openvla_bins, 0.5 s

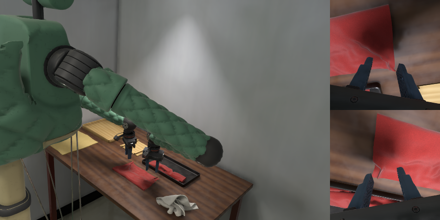R -74 332 1593, -9 93 35, -97 -17 19, 44. L -223 271 1715, -9 93 36, -40 -36 84, 44. Base. Camera 957, 9 -93 -35

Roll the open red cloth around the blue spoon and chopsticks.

117 128 118 134 74 108 129 121 130 114 123 183 149 128 128 128 128
